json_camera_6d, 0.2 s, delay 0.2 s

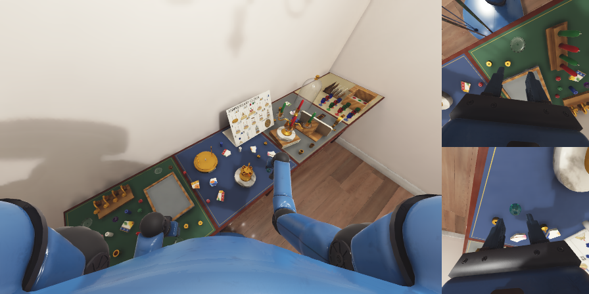R 332 135 974, 8 33 94, -97 -21 15, 46. L -218 379 654, 0 58 81, -100 1 -1, 47. Base. Head -1 54. Camera 1717, 0 -58 -81
{"right": {"position": [0.332, 0.135, 0.974], "rotation": [-0.248, 0.922, -0.298, -0.966, -0.210, 0.153], "gripper": 0.046}, "left": {"position": [-0.218, 0.379, 0.654], "rotation": [0.011, 0.814, -0.581, -1.000, 0.008, -0.008], "gripper": 0.047}, "base": [0.000, 0.000, 0.000], "head": [-0.010, 0.950]}

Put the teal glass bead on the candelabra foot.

{"right": {"position": [0.333, 0.133, 0.978], "rotation": [-0.248, 0.923, -0.294, -0.966, -0.210, 0.153], "gripper": 0.046}, "left": {"position": [-0.218, 0.379, 0.654], "rotation": [0.011, 0.814, -0.581, -1.000, 0.008, -0.008], "gripper": 0.047}, "base": [0.000, 0.000, 0.000], "head": [-0.009, 0.950]}
